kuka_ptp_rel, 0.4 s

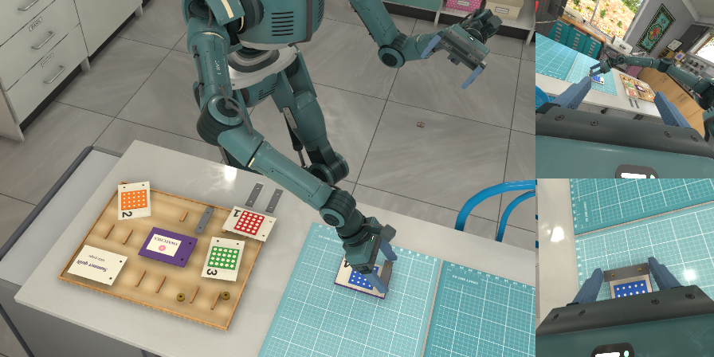R joints 82 34 -108 59 -78 30 -10, 686 -224 49, 53 31 -79, 51 -86 1, 79. L joints 24 20 11 106 -80 88 -27, 464 168 287, 23 -97 -7, -92 -24 32, 110. Torso joints 342. Base. Camera 1073 -884 1136, -52 43 -74, 63 78 0

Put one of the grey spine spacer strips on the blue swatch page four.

R: PTP_REL {A1 -0.31, A2 -0.11, A3 0.06, A4 -0.23, A5 0.03, A6 -0.20, A7 -0.18}
R: GRIP(72.1)
L: PTP_REL {A1 -0.04, A2 -0.01, A3 0.00, A4 -0.01, A5 0.00, A6 0.00, A7 -0.05}
